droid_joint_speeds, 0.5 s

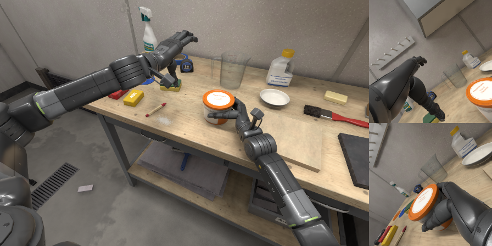R joints 44 -2 -44 69 -156 14 -93, 623 166 963, 20 97 -12, 98 -20 4, 96, tips 6 -9 123, 20 108 122, 3 105 125, -13 104 121, -28 101 104. L joints 65 68 -56 112 22 -33 60, 601 288 1116, 73 -15 -67, -66 13 -74, 96, tips 15 31 112, 21 -124 112, 4 -125 114, -12 -125 110, -29 -121 89. Torso joints 288. Camera 91 41 1383, 65 33 -69, 44 -90 -2

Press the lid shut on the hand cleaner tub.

[0.00, 0.00, -0.01, -0.02, 0.01, -0.02, 0.00, 0.00, -0.014, -0.086, -0.005, 0.000, 0.045, -0.011, -0.003, 0.032, -0.002, 0.000, 0.018, -0.003, 0.000, 0.003, -0.003, 0.00, 0.01, 0.00, 0.00, 0.00, 0.01, 0.00, 0.00, 0.000, 0.000, 0.000, 0.000, 0.000, 0.000, 0.000, 0.000, 0.000, 0.000, 0.000, 0.000, 0.000, 0.000, 0.000, 0.000]
